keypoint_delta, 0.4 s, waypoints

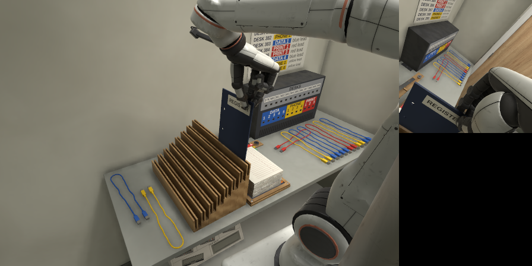R 144 300 658, 4 100 2, 85 -4 52, 0, tips 21 55 176, 34 74 178, 8 75 178, -14 58 81, -31 59 73. Base. Camera 705, -1 53 85, 100 1 0

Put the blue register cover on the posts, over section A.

R522425555488499487483502493t503526489i496487495m499488494r500502498l501500500
